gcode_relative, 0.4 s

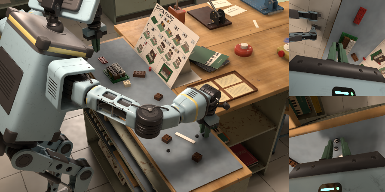R 498 -560 829, 0 -1 -100, -15 -99 1, 24. L 371 109 968, 0 -1 -100, 100 1 0, 8. Base. Camera -414 -1357 1993, 46 62 -63, 80 -60 0

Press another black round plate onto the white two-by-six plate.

T2 G91 G1 X53.5 Y-57.6 Z-31.4 A-2.6 B-0.1 C-5.7 S0.0
